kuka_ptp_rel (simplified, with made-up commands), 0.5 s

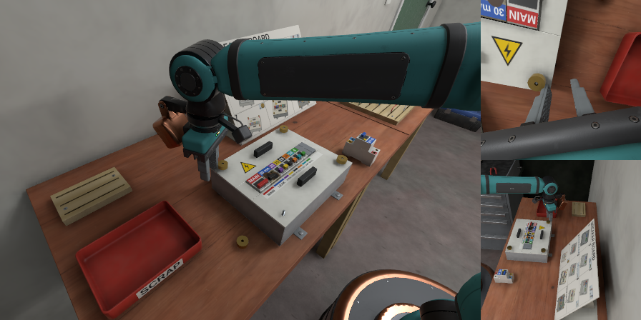R joints -4 5 95 0 79 -1, 713 40 84, 0 -1 -100, -8 100 -1, 32. Base. Camera 488 373 460, 31 -69 -66, -90 -43 3

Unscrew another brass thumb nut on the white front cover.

PTP_REL {A1 -0.13, A2 -2.46, A3 2.97, A4 0.01, A5 -0.47, A6 0.13}
GRIP(32.1)
SET_base({forward -0.1, left 0.2, turn_left 0.05})
